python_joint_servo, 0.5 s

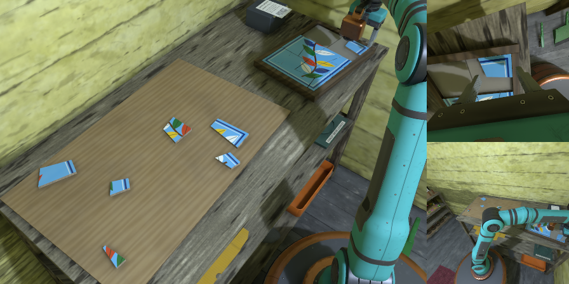R joints 53 18 88 0 74 -148, 527 -608 64, 0 0 -100, -100 -10 0, 76. Camera 51 563 856, 47 -46 -76, -70 -72 0
arm.servo_j([0.917, 0.305, 1.533, 0.003, 1.298, -2.583])
arm.gripper.move(0.076)

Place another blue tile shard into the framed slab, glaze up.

arm.servo_j([0.906, 0.290, 1.538, 0.002, 1.310, -2.551])
arm.gripper.move(0.063)
